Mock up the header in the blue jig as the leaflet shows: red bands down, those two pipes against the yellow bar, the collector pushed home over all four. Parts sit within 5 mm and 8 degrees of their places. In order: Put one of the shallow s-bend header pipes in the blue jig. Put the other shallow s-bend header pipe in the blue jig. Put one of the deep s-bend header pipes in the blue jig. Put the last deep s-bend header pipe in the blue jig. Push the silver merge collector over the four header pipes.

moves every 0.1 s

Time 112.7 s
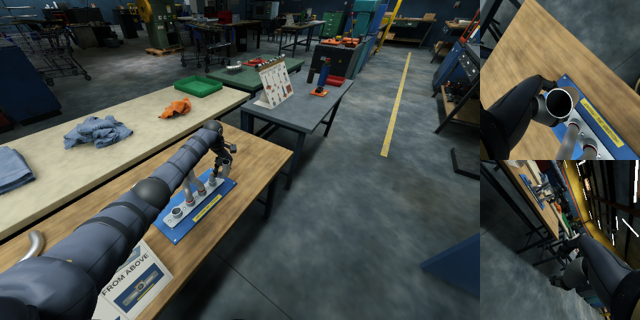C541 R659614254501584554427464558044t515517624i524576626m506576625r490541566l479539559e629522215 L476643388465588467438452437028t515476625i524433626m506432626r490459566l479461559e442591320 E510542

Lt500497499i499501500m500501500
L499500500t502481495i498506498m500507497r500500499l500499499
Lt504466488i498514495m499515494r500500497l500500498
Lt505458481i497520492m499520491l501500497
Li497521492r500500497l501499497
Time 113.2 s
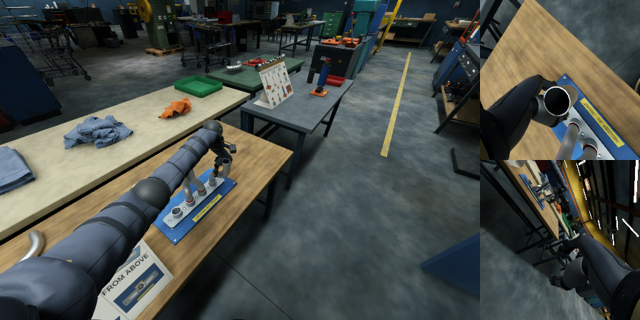C541 R659614254501584554427464558044t515517624i524577626m506576625r490541566l479539559e629522215 L476643388465588467438452437024t515472624i523434625m506432625r490460563l479461557e442591320 E510542

Lm499520491r500500497l501499497
hold
Lr500500497l500500498
hold
Lt504461482r500499497l500500498
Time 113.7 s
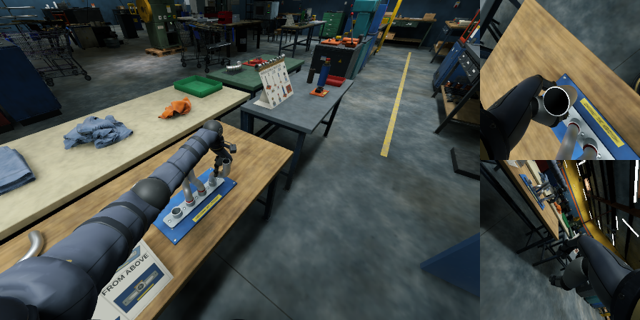C541 R659614254501584554427464558044t515517624i524576626m506576625r490541566l479539559e629522215 L476643388465588467438452437024t515472624i523434625m506432625r490459559l479460553e442591320 E510542

hold
hold
Lr500499498l500499499
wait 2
L497500499500504498500
L495499498500508497500
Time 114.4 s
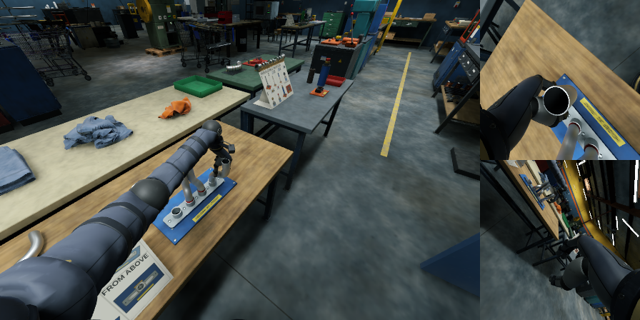C541 R659614254501584554427464558044t515517624i524576626m506576625r490541566l479539559e629522215 L476643388466588469435453440024t515472624i523434625m506432625r490458556l478459551e441592320 E510542

L495499496500512498500
L495500494500516499500
L495500494500518500500
R500500500 L494500495500518500500
L493500495500518500500
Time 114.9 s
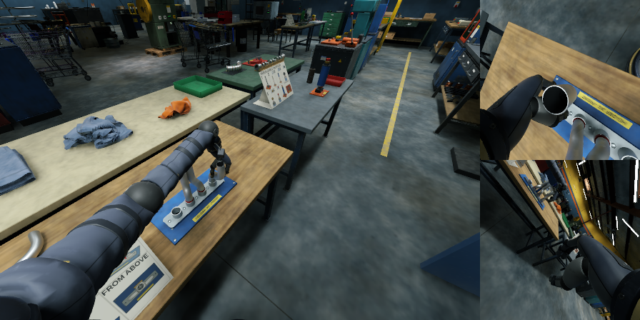C542 R659614254501584554427464558044t515517624i524576626m506576625r490541566l479539559e629522215 L473643386459589479421454460024t515472624i523433625m506432625r490458556l478459551e437593319 E510542

L493500495500518500500
L492500495500518500500t503462482r500499499l500499499
L492500496499519499500
L493500497499519499500
L492500497500518500500
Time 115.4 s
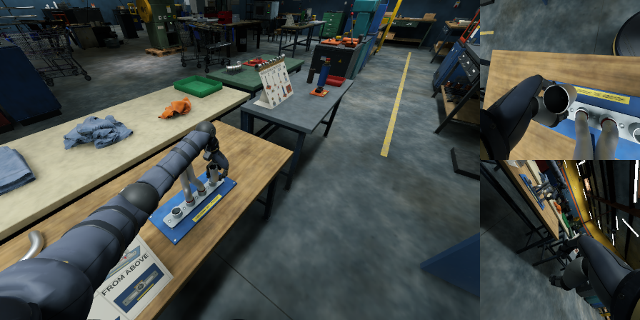C541 R659614254501584554427464558044t515517624i524576626m506576625r490541566l479539559e629522215 L470643384455589496411455493024t515471624i523433625m506432625r490457556l478458550e434594318 E510542

L491500498500518500500
L491500498500518500500
L491500499500518500500t502462482
L492500500500518500500
L492500500500518500500
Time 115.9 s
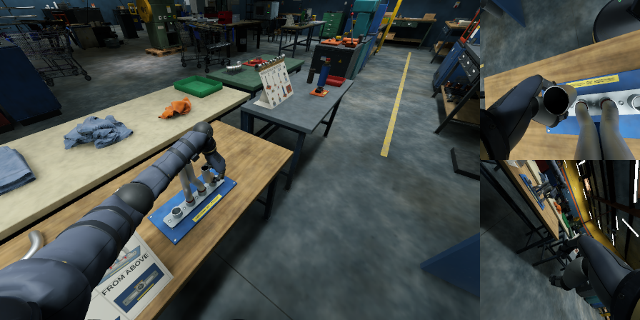C541 R659614254501584554427464558044t515517624i524576626m506576625r490541566l479539559e629522215 L466643383456589512414454524024t515471624i523433625m506432625r490457556l478458550e431593318 E510542

L491500501500518500500
L491500502500518500500
L492500502500518499500
R500500500 L493500502500517499500
L494500502499515500500
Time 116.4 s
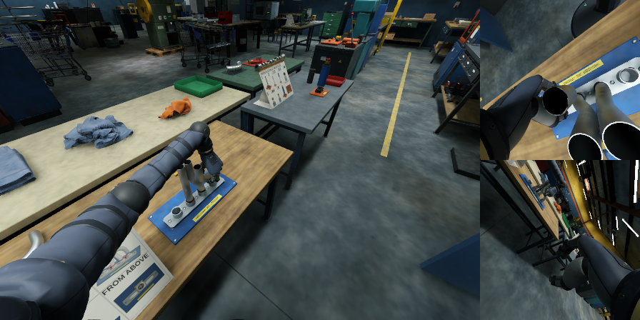C541 R659614254501584554427464558044t515517624i524576626m506576625r490541566l479539559e629522215 L462643384463589526427455551024t514471624i523433625m506432625r490457556l478458550e429592318 E510542

L495500503500513501500
L496500503500511500500
L496500503500509500500
L497501503500507500500
hold
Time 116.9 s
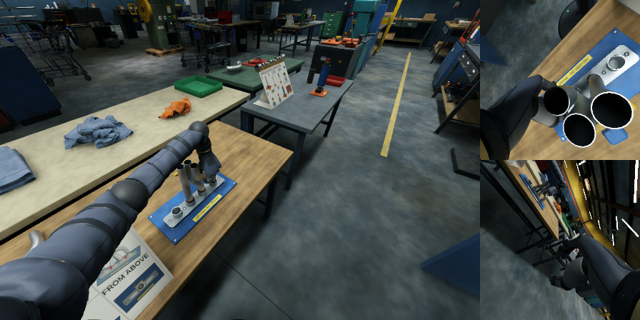C541 R659614254501584554427464558044t515517624i524576626m506576625r490541566l479539559e629522215 L460643385467589532437454563024t514471624i523434625m506432625r490457556l478458550e429591319 E510542

R500500500
hold
hold
R499493501499504501500t500498500i500502500m500502500 L500500501t501471489i499516495m500516494
R499486501497508502500 L500499501t500490498i500505499m500506499
R499481502496510503500 L499499501t500501500i500499500m500499500
